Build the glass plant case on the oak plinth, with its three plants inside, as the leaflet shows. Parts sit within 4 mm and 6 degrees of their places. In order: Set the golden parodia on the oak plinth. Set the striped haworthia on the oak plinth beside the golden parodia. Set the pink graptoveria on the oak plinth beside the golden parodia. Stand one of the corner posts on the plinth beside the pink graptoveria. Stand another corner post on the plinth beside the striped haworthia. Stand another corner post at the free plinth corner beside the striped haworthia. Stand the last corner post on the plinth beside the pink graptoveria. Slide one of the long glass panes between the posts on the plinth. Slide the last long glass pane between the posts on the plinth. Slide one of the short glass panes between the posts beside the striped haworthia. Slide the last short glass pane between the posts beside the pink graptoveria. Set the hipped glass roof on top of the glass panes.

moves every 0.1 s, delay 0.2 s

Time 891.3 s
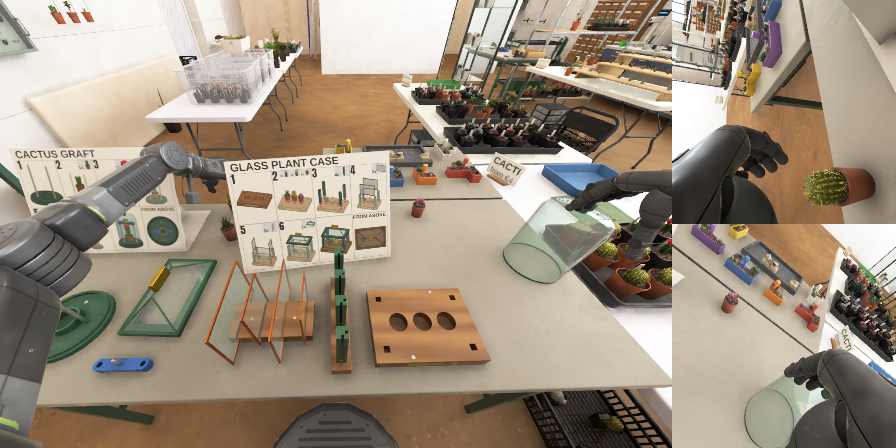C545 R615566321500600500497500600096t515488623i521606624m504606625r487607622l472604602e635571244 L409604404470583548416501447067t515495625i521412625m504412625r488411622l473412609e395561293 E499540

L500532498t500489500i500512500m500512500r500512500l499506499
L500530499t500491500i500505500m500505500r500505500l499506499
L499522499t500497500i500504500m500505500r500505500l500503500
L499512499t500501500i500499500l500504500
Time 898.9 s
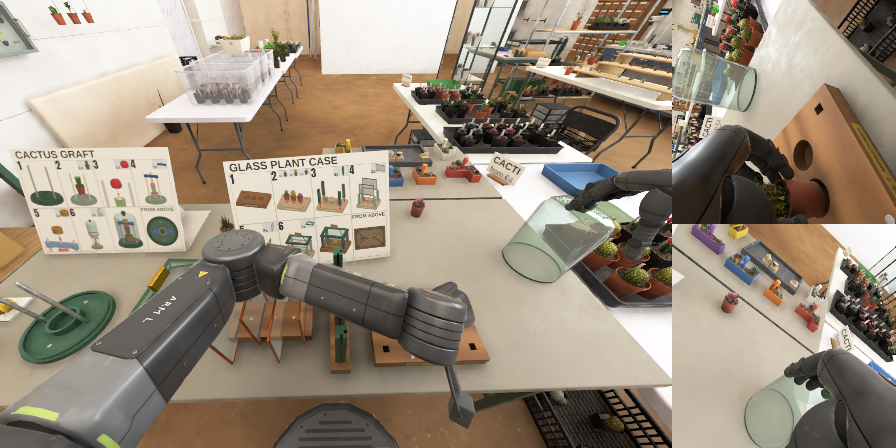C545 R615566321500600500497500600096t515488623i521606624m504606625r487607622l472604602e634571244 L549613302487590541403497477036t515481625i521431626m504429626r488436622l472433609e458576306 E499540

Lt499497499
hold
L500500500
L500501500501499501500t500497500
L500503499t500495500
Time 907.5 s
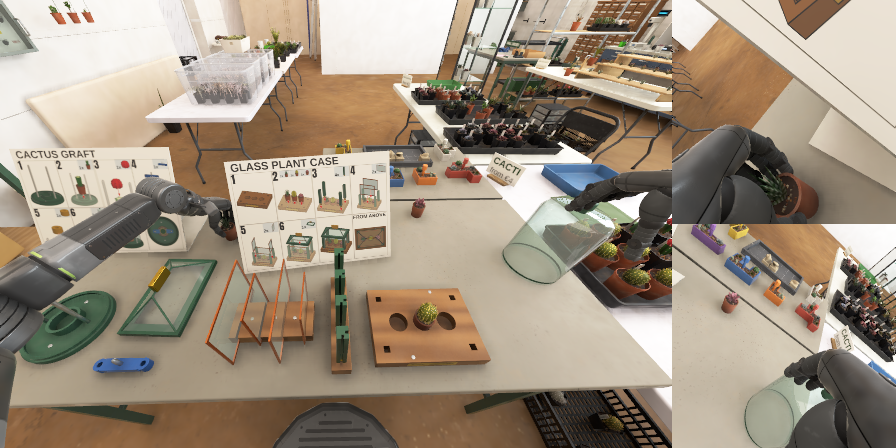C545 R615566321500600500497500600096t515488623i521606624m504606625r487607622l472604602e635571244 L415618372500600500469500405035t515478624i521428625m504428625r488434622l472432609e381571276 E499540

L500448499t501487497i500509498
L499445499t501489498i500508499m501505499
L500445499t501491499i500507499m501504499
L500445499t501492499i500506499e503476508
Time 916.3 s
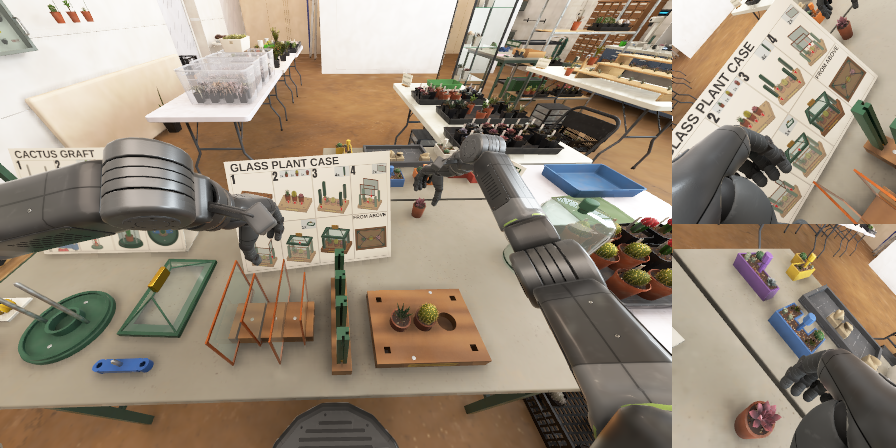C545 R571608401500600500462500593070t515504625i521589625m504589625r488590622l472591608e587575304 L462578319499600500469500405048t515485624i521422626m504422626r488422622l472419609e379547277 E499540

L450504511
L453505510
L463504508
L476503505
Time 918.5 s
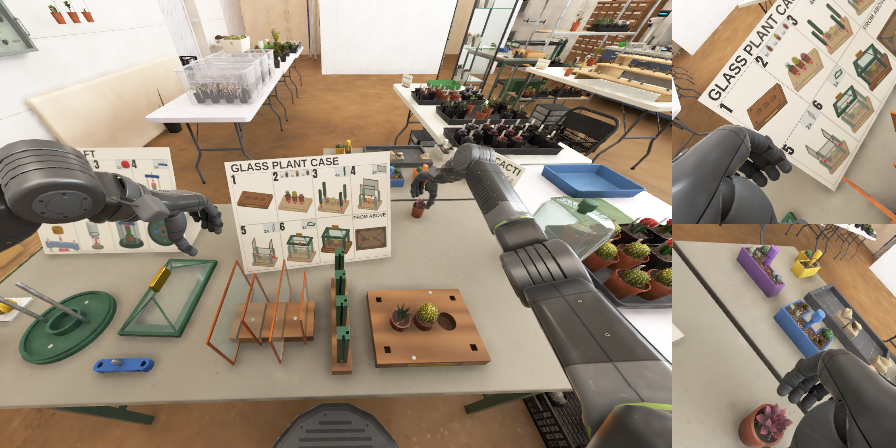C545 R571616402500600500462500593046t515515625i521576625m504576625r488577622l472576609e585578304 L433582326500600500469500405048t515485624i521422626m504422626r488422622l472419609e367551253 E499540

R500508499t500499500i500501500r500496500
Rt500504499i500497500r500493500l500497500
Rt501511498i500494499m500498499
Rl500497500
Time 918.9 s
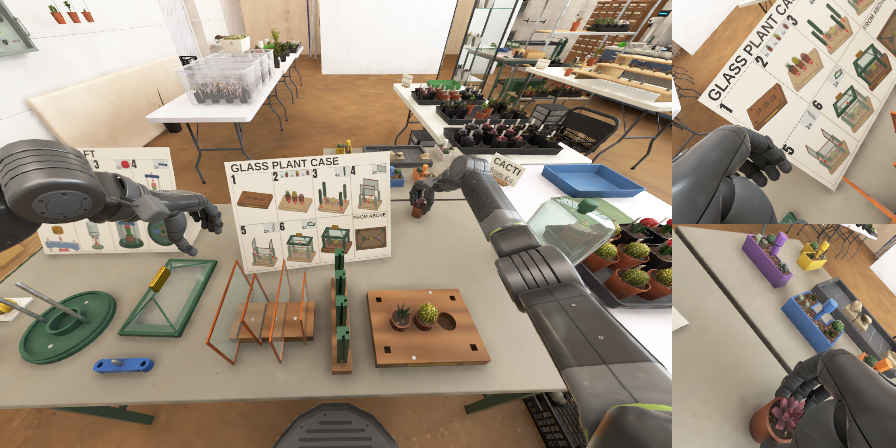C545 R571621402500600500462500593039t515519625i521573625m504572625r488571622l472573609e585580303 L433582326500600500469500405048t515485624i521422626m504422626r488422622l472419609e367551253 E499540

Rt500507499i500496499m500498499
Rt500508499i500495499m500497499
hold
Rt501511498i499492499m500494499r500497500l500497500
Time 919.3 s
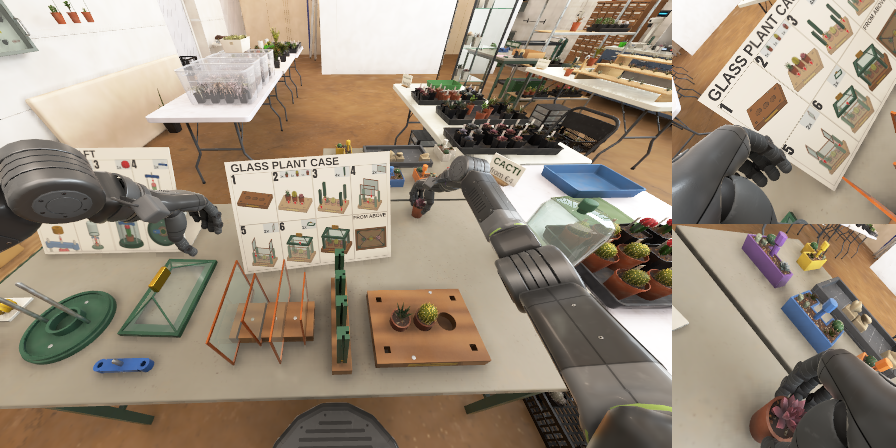C545 R571621402500600500462500593036t515521624i521572625m504572625r488568622l472570609e585580303 L433582326500600500469500405048t515485624i521422626m504422626r488422622l472419609e367551253 E499540

R500497499
R500490499
R499482497
R492479485t500509498i500494498m500496499
R484482471t500507499i500495499m500497500
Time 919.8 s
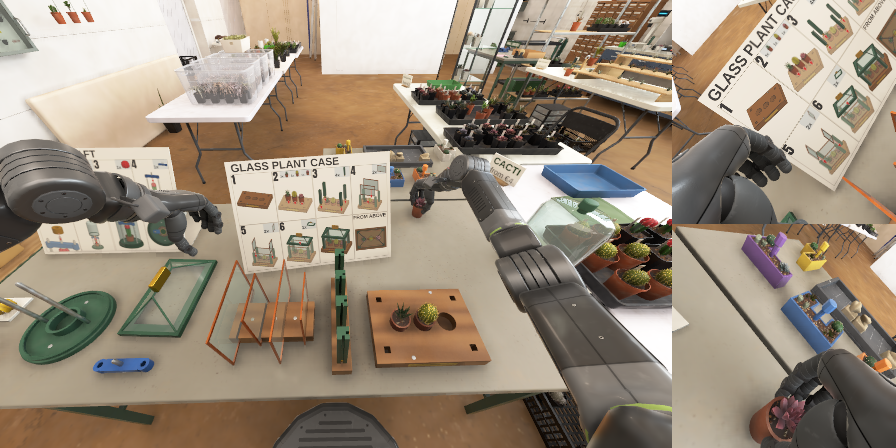C545 R571619402500600500462500593035t515521624i521571626m504571625r488565622l472567609e586579303 L433582326500600500469500405048t515485624i521422626m504422626r488422622l472419609e367551253 E499540

R480485460
R478486457499500500500t500509498m501496499
R478488458t500509499
R478489460t500507499i500496499m500497499e515510484
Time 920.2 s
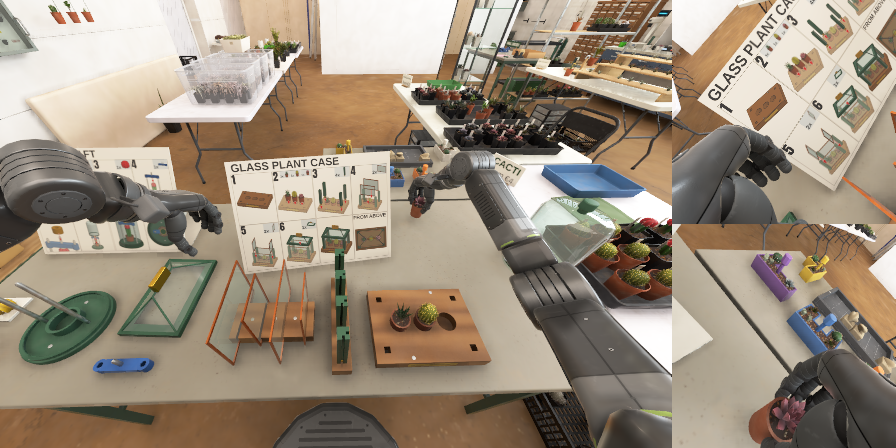C545 R563612389500600501462499593035t515521624i521571625m504571626r488565622l472567609e595588295 L433581326500600500469500405048t515485624i521422626m504422626r488422622l472419609e367551253 E499540

R483491468t500505499
R489494479t500505499i500497499m500498499
R495497489t500504499
R499498496t500507499i500497500
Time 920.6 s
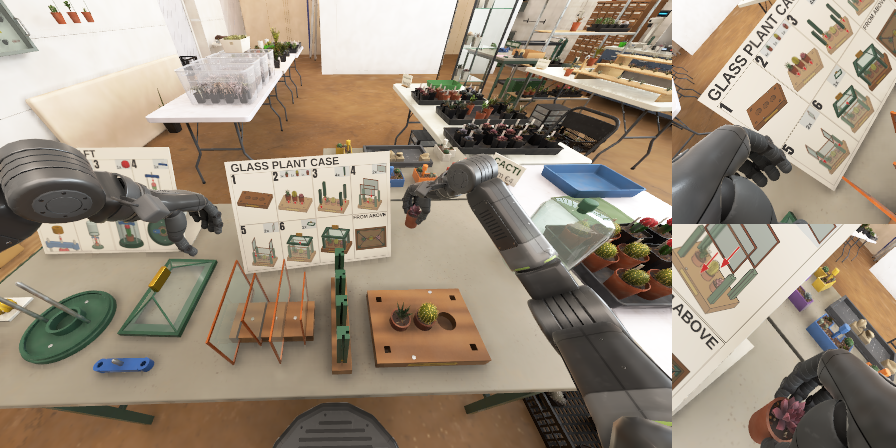C545 R555608374500600501462500593036t515520624i521571625m504571626r488565622l472567609e600591289 L433581326500600500469500405048t515485624i521422626m504422626r488422622l472419609e367551253 E499540

Rt500512498i500494499m500496499
Rt501516497i499492499m500495499
Rt501514498
Rt501512498l500499500 B493496500
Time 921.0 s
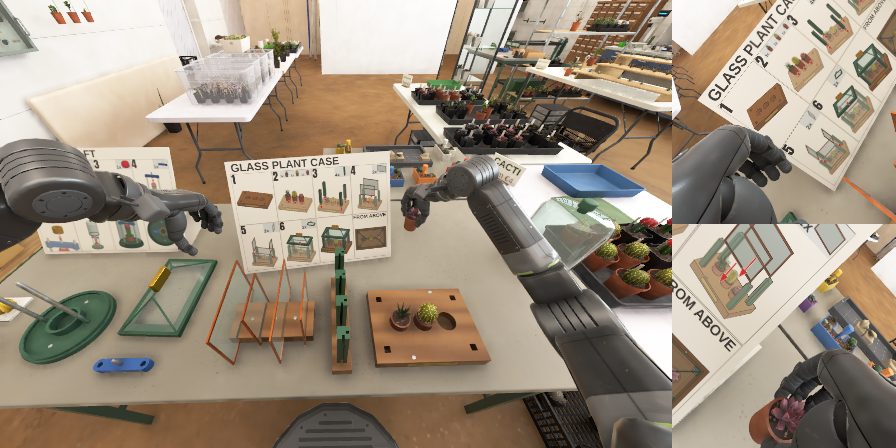C545 R555607372500600500462500593035t515521624i521571625m504571625r488565622l472567609e600591289 L433581326500600500469500405048t515485624i521422626m504422626r488422622l472419609e367551253 E499540

Rt500508499i500494499m501496499 B482490500
Rt500506499i500495499 B470484500
Rt500505499i500496499m501497499 B460478499
Rt500504499i500497499 B452474499
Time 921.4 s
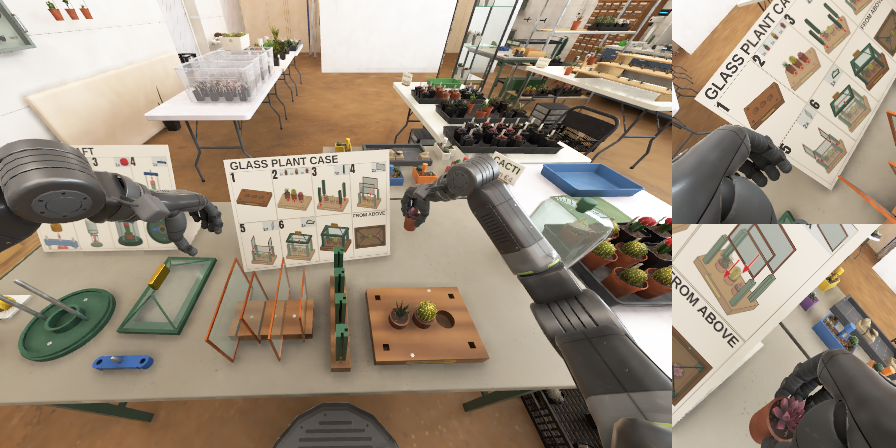C545 R555608371500600499462501593035t515521624i521571626m504571626r488565622l472566609e602591285 L433582325500600499469500405048t515485624i521422626m504422626r488422622l472419609e369551249 E499540

Rt500504499m500498499 B448471499
Rt501504500i500498500 B448471500
Rt501508499i500496499m500497499 B451473500
Rt501512498i499494499m500496499 B456476500
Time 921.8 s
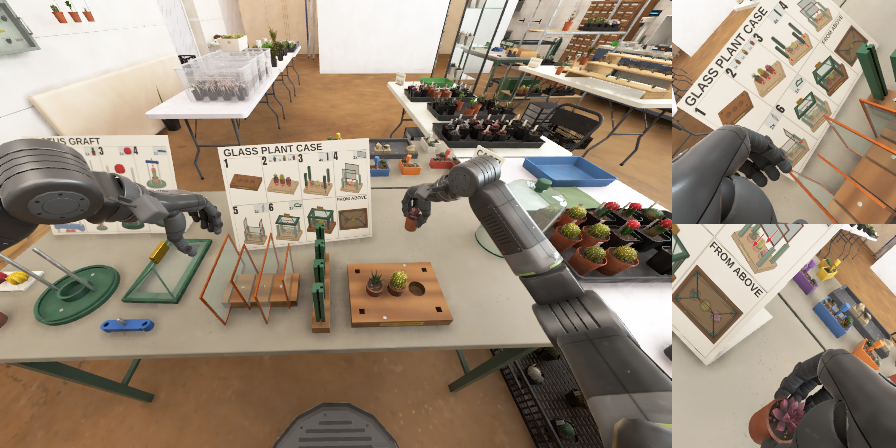C545 R555607372500600500462500593036t515519624i521570625m504571625r488565622l472566609e601591287 L433581326500600500469500405048t515485624i521422626m504422626r488422622l472419609e368551250 E499540

Rt501511498 B465481499
Rt501509498i499495499 B476487499
Rt500507499i500496499m500497499 B489494500
Rt500506499
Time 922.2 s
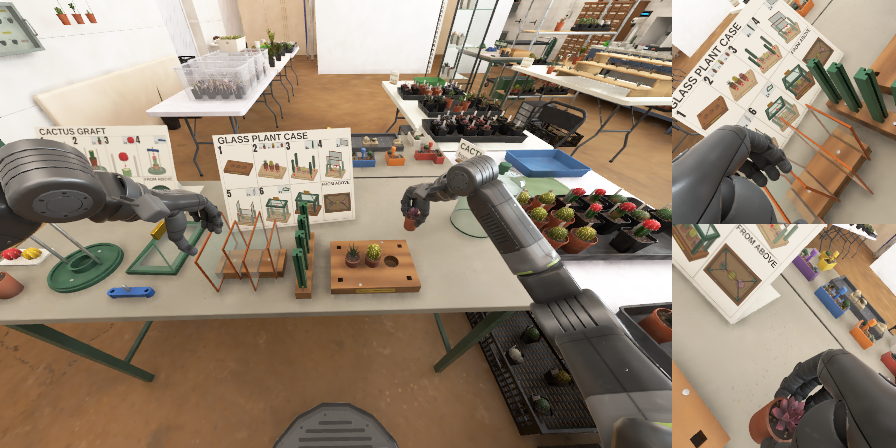C544 R554607373500600500462500593035t515521624i521571625m504571625r488565622l472566609e599591290 L433581326500600500469500405048t515485624i521422626m504422626r488422622l472419609e366551254 E499540

Rt500507499
Rt500509499i500495499
Rt500510498
hold
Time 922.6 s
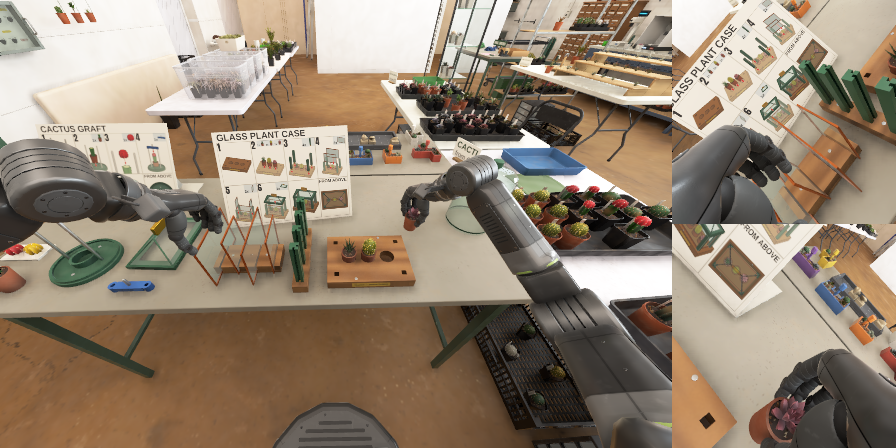C545 R555608372500600499462500593035t515520624i521571625m504571625r488565622l472566609e600591289 L433582326500600500469500405048t515485624i521422626m504422626r488422622l472419609e367551252 E499540

Rt500509498
Rt500508499m501496499
Rt501509499i499494499
Rt501511498
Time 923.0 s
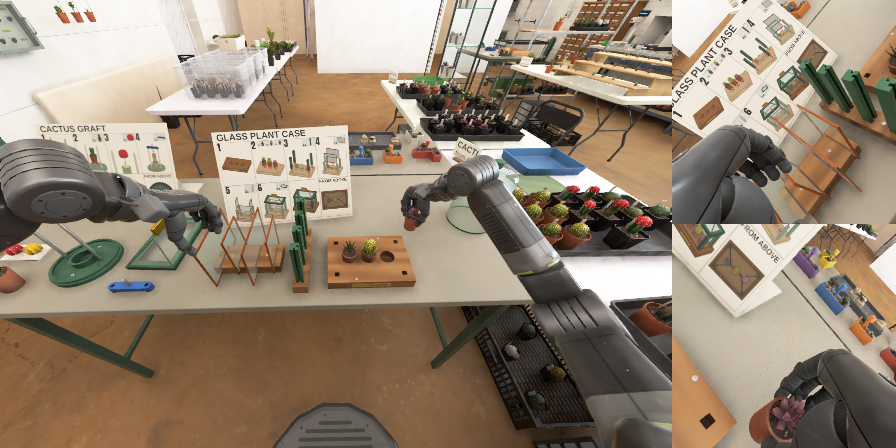C545 R555607373500600500462500593035t515521624i521571625m504571625r488565622l472566609e600591289 L433581326500600500469500405048t515485624i521422626m504422626r488422622l472419609e367551253 E499540

Rt501510498m500496499
R496498493t501509498
R490499486t500508499i500495499
R481501476
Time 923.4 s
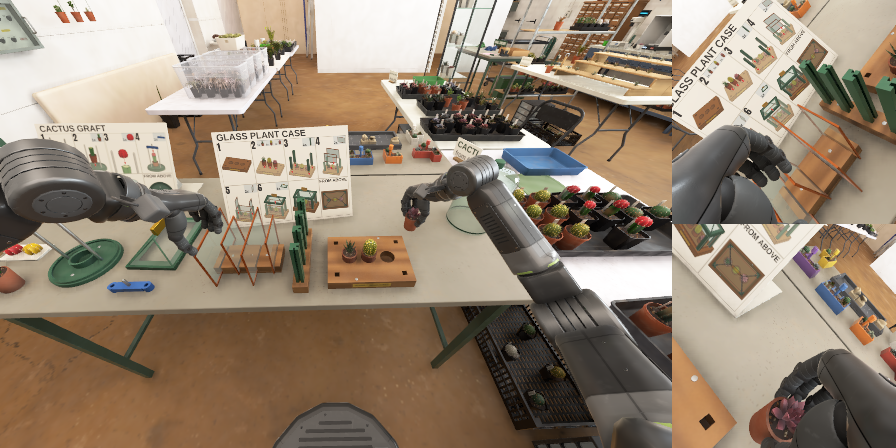C545 R554607372500600500462500593035t515521624i521571625m504571625r488565622l472566609e600592289 L433581326500600500469500405048t515485624i521422626m504422626r488422622l472419609e367551253 E499540

R473503467
R469505463
R469508463t501507499m500497499
R475507469t501506499i499496499
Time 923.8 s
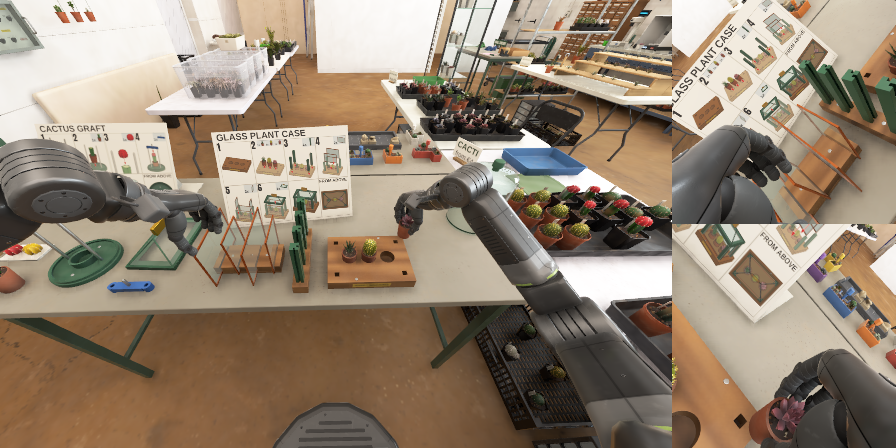C545 R545609361500600500462500593035t515520624i521570625m504571625r488565622l472566609e600596285 L433581326500600500469500405048t515485624i521422626m504422626r488422622l472419609e367551253 E499540

R482505478
R491502488t500506499
R497500495t500508499
Rt500509499i500495500
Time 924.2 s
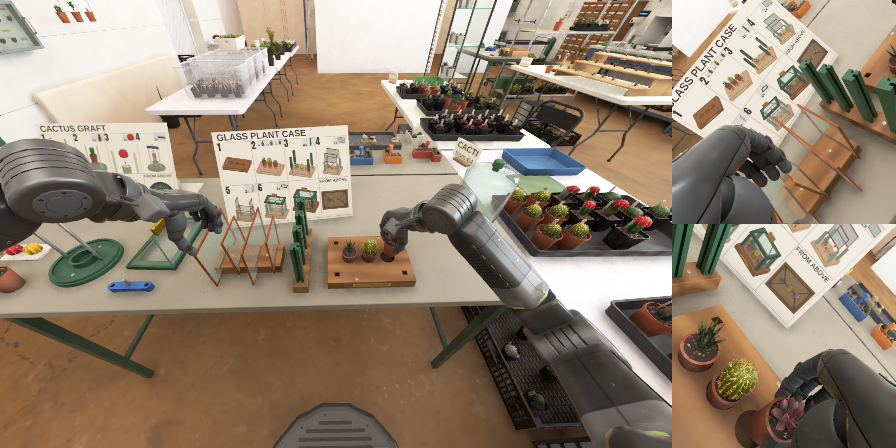C545 R535612350500600500462500593036t516520624i521570625m504570625r488565622l472566609e599600283 L433581326500600500469500405048t515485624i521422626m504422626r488422622l472419609e367551253 E499540

Ri500495499
Rt500508499
R501501500t500506499i500496499m500498500
R501504500t500505499i500497500
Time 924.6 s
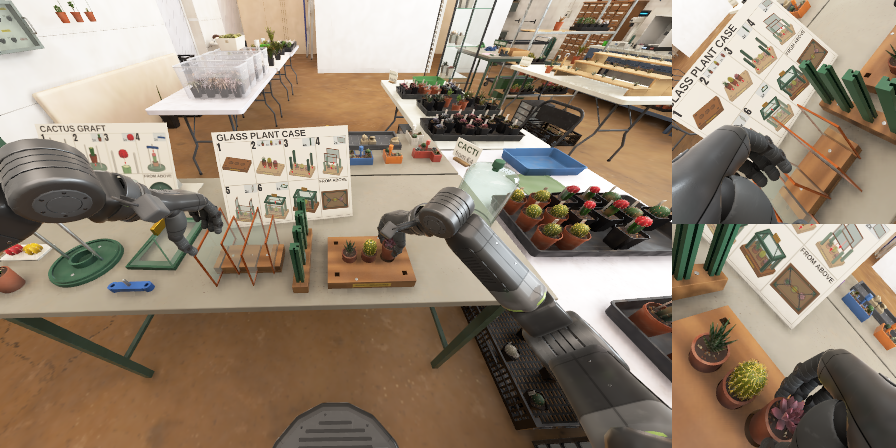C545 R535612349500600500462500593035t515520625i521570626m504570625r488565622l472566609e598600283 L433581326500600500469500405048t515485624i521422626m504422626r488422622l472419609e367551253 E499540

R501506500t500504500i500498500
R501505500t500503500
R501506500
R500508499t500503499
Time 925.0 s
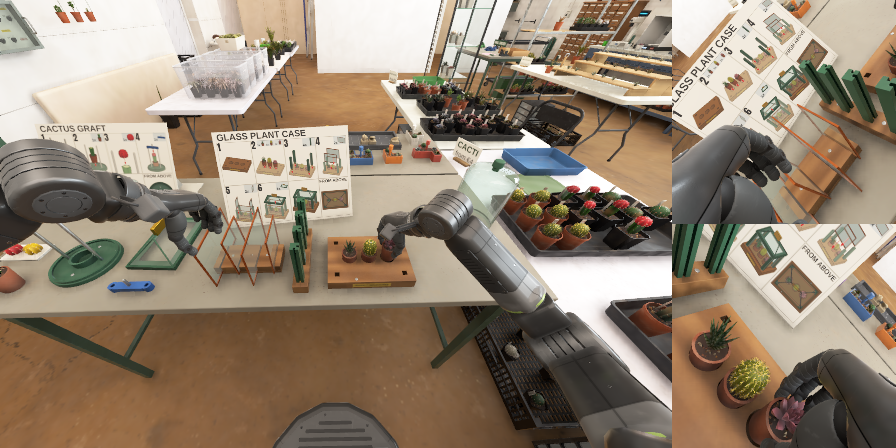C545 R535614349500600500462500593036t515520625i521571626m504571626r488565622l472566609e598601282 L433581326500600500469500405048t515485624i521422626m504422626r488422622l472419609e367551253 E499540

R500510499
R500509499t500503499
R501506499
Rt500505500
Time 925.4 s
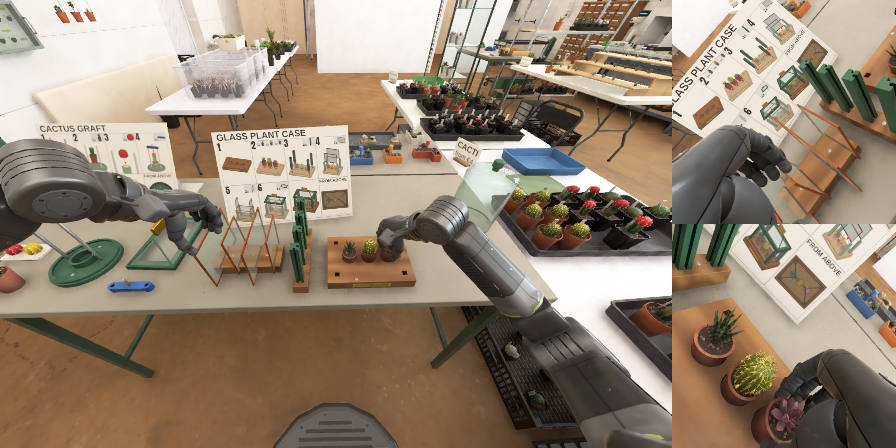C545 R535618349500600500462500593037t515519624i521571626m504570626r488565622l472566609e599603280 L433581326500600500469500405048t515485624i521422626m504422626r488422622l472419609e367551253 E499540

Rt500507499i500497499
hold
Rt500505499
Rt500502500i500499500m500499500
R501500499t500499500i500500501m500501500
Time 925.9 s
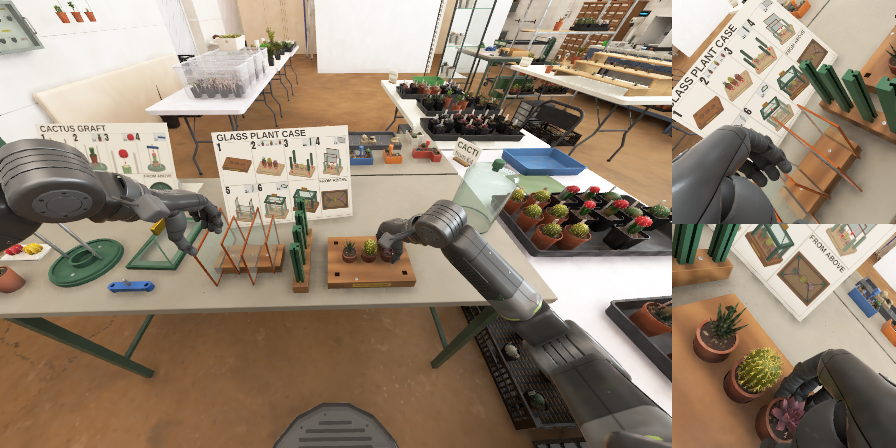C545 R535619349500600500462500593036t515520624i521570625m504570626r488565622l472566609e599603280 L433581326500600500469500405048t515485624i521422626m504422626r488422622l472419609e367551253 E499540

Rt500499500i500501500r500501500l500501500
Rt500498500i500502500m500502500r500502500l500502500
R500499500t500497500i500503500m500503500r500503500l500503500
Rt500496500i500504500m500504500r500505500l500505500
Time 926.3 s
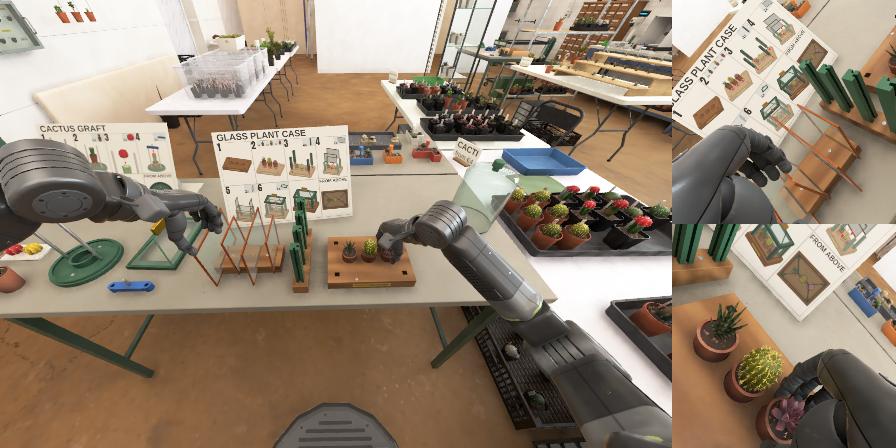C545 R535619349500600500462500593039t515518624i521572626m504572626r488566622l472567609e599603280 L433581326500600500469500405048t515485624i521422626m504422626r488422622l472419609e367551253 E499540

R500494500i500505500m500506500r500511500l500511500
R501489499t500499500m500504500r500510500l500511500
R501483499t500501500r500507500
R501478499
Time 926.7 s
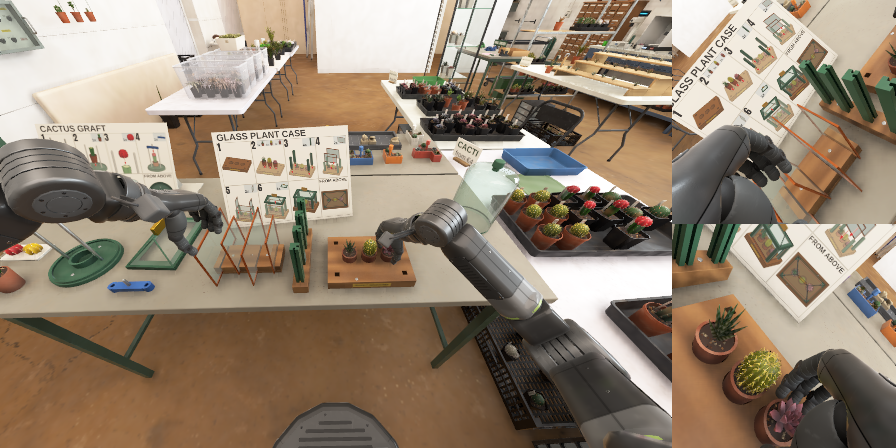C545 R535617349500600500462500593048t515515624i521577626m504578626r488576622l472578610e599602281 L433581326500600500469500405048t515485624i521422626m504422626r488422622l472419609e367551253 E499540

R500479499
R501484499
R501490499
hold
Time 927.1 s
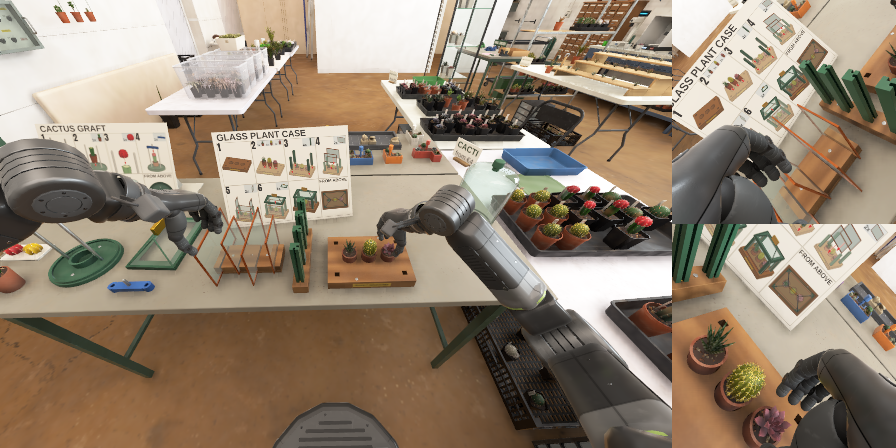C545 R535609349500600500462500593047t515516624i521578626m504578626r488578622l472580609e598599284 L433581326500600500469500405048t515485624i521422626m504422626r488422622l472419609e367551253 E499540

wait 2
Rt500499500i499503500m500498499
Rt500492501i498510501m501485491r500491497l501497500
Rt500482501i496520500m501474477r501476485l503480495
Rt500476499i495523498m502471460r502463461l506464480
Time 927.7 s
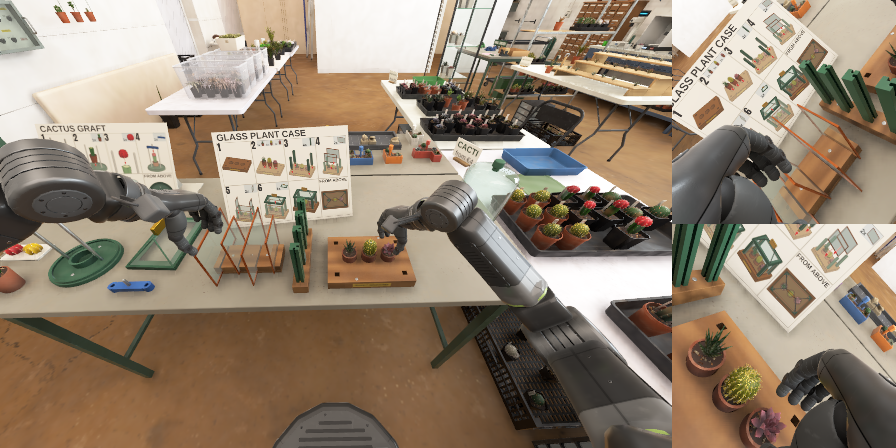C545 R535608349500600500462500593048t515515625i521579626m504576625r488578622l472580609e598599285 L433581326500600500469500405048t515485624i521422626m504422626r488422622l472419609e367551253 E499540

Rt500481497i496517497m502482460r502475455l506464459
Rm501492478r502488466l503482460
Rm500498493r501498486l501496473
Rm500500496r500500496
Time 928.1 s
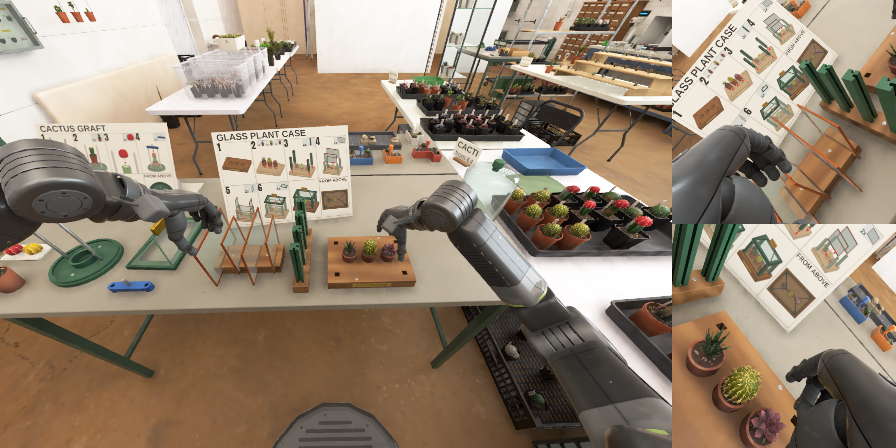C545 R535608349500600500462500593069t515490624i516605624m506544580r490541578l479539578e598599285 L433581326500600500469500405048t515485624i521422626m504422626r488422622l472419609e367551253 E499540

Rt500499500r500501495l500500496
Rr500500498
Rr500500498l500500499
R500497499500499500500t500509502i500497501r500500499
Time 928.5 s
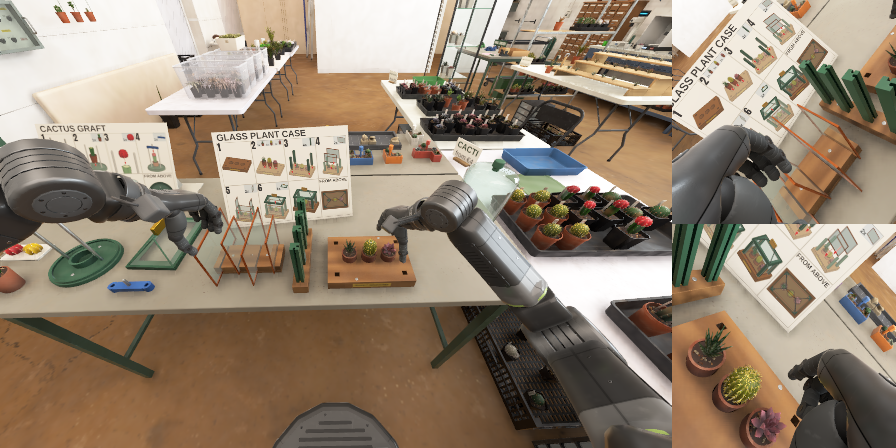C545 R535608349500600500462500593072t515488623i515606624m506544575r490540568l479539560e598599285 L433581326500600500469500405048t515485624i521422626m504422626r488422622l472419609e367551253 E499540

R498490499500496500500t500515502i500492502
R496482498500492500500t500516501i500489501
R491474496500487500500t500511500i500488501
R487468495500484500500t500510500i500489500
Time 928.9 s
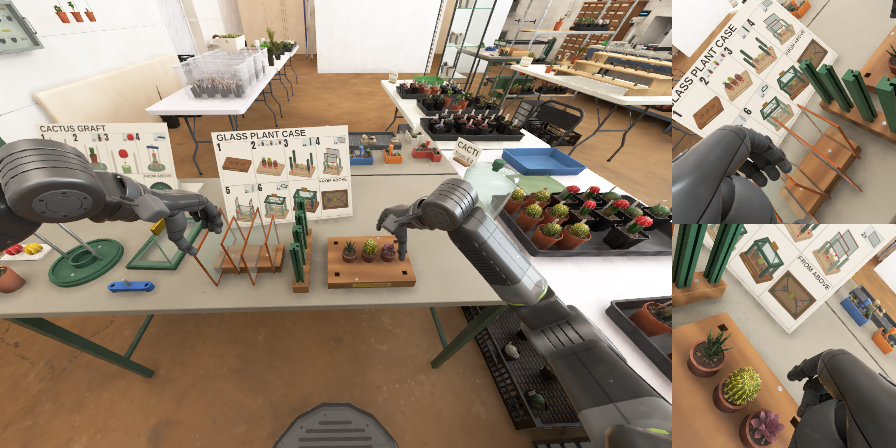C545 R534606349500600500458500591058t515499625i515600625m506544574r490540567l479539560e598597286 L433581326500600500469500405048t515485624i521422626m504422626r488422622l472419609e367551253 E499540

R484466494500482501500t500512500i500488500
R482469493500481501500t500513500i500489500
R479472492500481500500i500489500
R475475491501481500500t500499500i500498500
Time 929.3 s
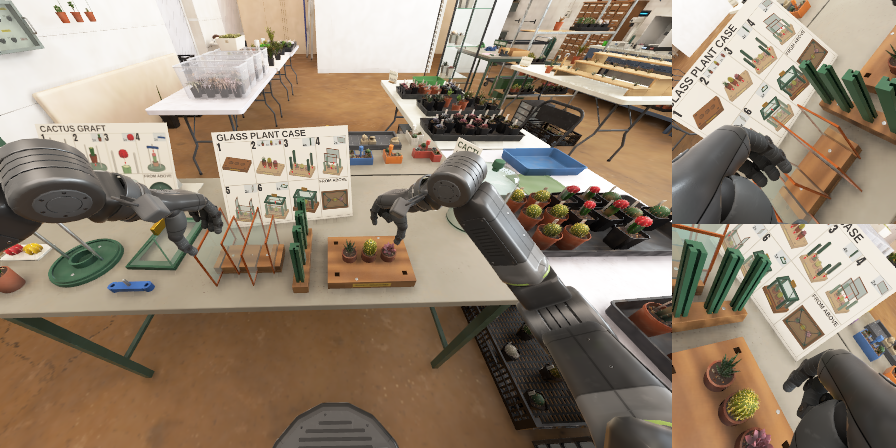C545 R528593347500600500437500578036t515513625i515584626m506544574r490540567l479539560e594590294 L433581326500600500469500405048t515485624i521422626m504422626r488422622l472419609e367551253 E499540

R471480490501481501500t500505499i500493499m500500498r500500498l500500499
R468484488500481501500t500502500i500496500m501500500r500500499l501500500
R465489487500482500500t500504499i500494499m500499500
R462493487500482500500t501510498i501488498m500500498r500501498l500501498
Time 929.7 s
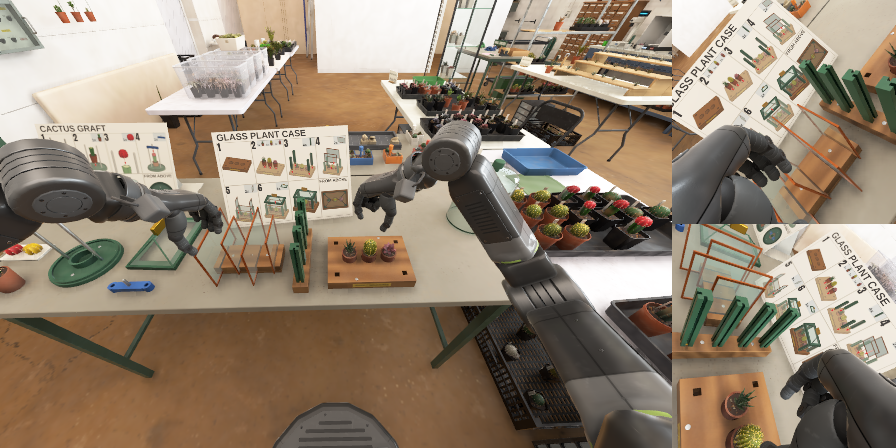C545 R516583343500600501418499557025t515519624i515575625m506544573r490540566l479539559e586585301 L433581326500600500469500405048t515485624i521422626m504422626r488422622l472419609e367551253 E499540

R461497486500481501500t500499500i499500500m500500501r500500501l500500501
R462499487500481501500r500500501l500500501
R465501487500481501500t499495501i499506501m500500502
R467502488501482501500e481492507
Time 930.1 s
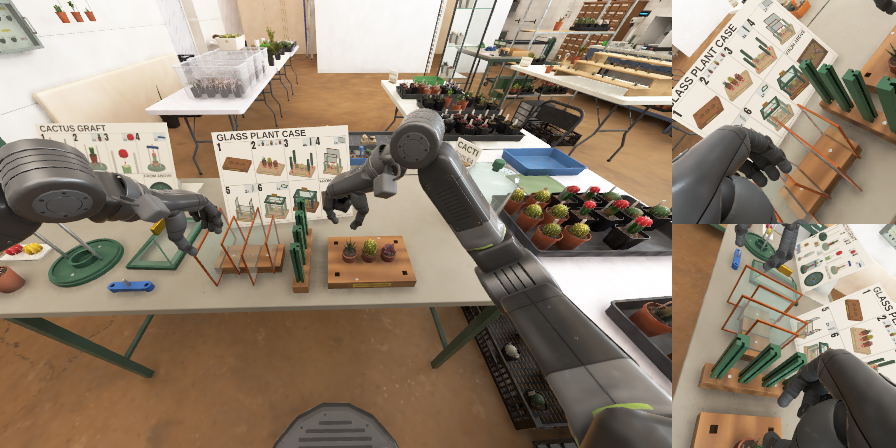C545 R500581337499600500405499531018t515524624i515570625m506543573r490540565l479539559e574583306 L433581326500600500469500405048t515485624i521422626m504422626r488422622l472419609e367551253 E499540

R465505487501483501500e487484509
R464506487500485501500e486484508
R471507490500489501500
R481506493500493501500
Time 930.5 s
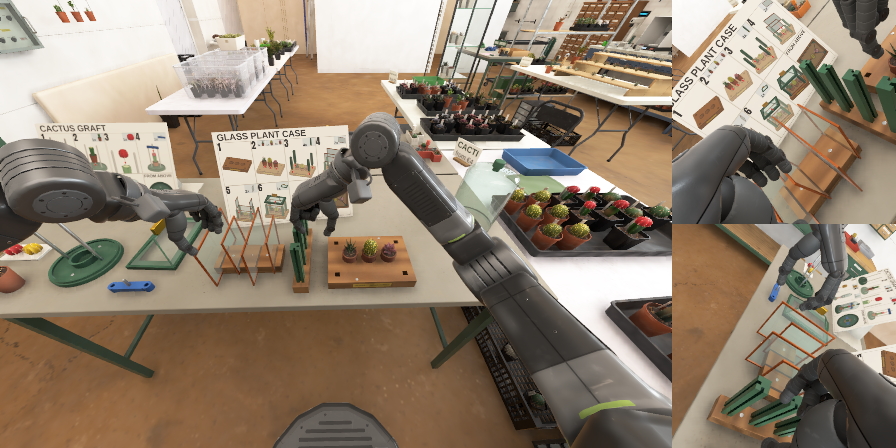C545 R484583332499600501400499505023t515520624i515573625m506543574r490540566l479539560e566578309 L433581326500600500469500405048t515485624i521422626m504422626r488422622l472419609e367551253 E499540

R492504496
R499501498500499500500
hold
hold
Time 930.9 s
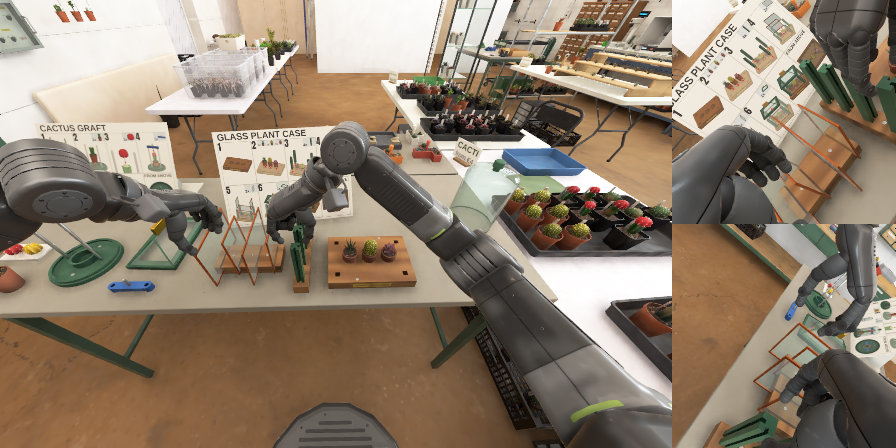C545 R477586330499600500400499496023t515520624i515573625m506543574r490540566l479539560e562578309 L433582326500600500469500405048t515485624i521422626m504422626r488422622l472419609e367551253 E499540

R501507499500500501500t500504500i500497500
R501516499t500505500i500495500
R502519500t500505500
R502516500t500504500i500495500
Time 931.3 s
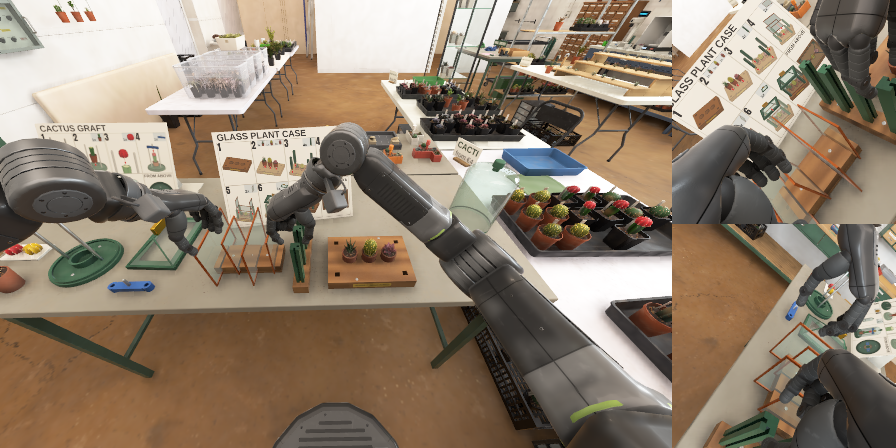C545 R477588330498600500400498495020t515522624i515572625m506543574r490540566l479539560e563580308 L433581326500600500469500405048t515485624i521422626m504422626r488422622l472419609e367551253 E499540

R501509499t500504500i500495500
Rt500504500i500495500
Rt500504500i500495500
Rt500504500i500495500
